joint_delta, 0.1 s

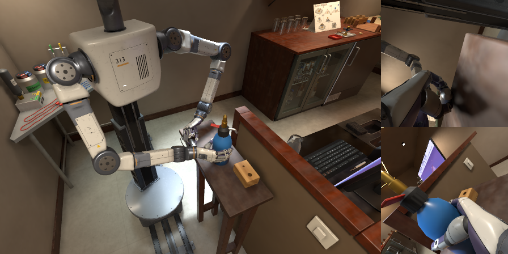R joints 26 7 -84 74 -94 -25 -146, 420 230 109, 0 100 -8, 100 0 0, 89, tips 15 -3 125, 21 104 124, 4 99 126, -12 101 123, -28 105 101. L joints 22 70 -98 108 22 25 -51, 241 190 19, 61 -41 -68, 41 89 -17, 26, tips 15 -24 124, 24 -64 126, 6 -66 125, -10 -40 64, -21 -39 57. Torso joints 845. Base. Camera 812 -323 820, -56 50 -66, 68 73 -3

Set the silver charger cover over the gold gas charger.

R499500502501504504495485t501535501i499479504m501484499r500492501 L500500500500500500500485t502480494i499511496m499510496r500500497l501500498 B500500500
